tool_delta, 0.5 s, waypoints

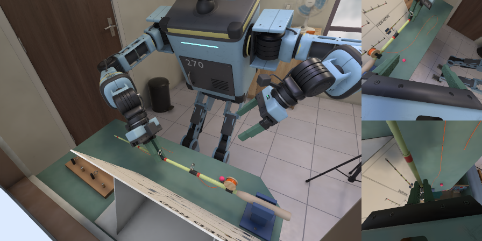R -95 478 425, 45 77 -46, 50 21 84, 10. L 167 373 454, -66 74 13, 20 1 98, 110. Base. Camera 562, -3 61 79, 100 5 0

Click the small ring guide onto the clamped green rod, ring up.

R497499492499500501524 L501500500499499499500 B500500499
